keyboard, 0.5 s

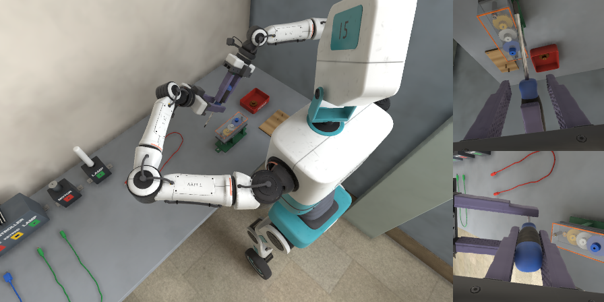R -33 745 703, -51 74 -44, 58 67 47, 29. L -50 764 691, 55 71 45, -63 0 78, 54. Base. Camera 1006, -1 85 53, 100 2 0

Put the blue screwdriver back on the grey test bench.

R> z29 L> x54
